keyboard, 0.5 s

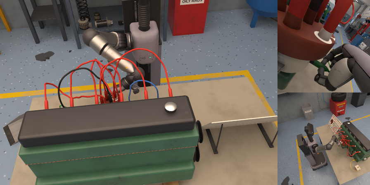R -170 938 820, -23 91 -36, -97 -26 -2, 1, tips 13 28 90, 16 46 91, 5 38 52, -8 36 47. Base. Camera 1102, -3 72 69, 100 4 0

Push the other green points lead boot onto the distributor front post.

> z8 thumb -3 -18 6 index -1 16 7
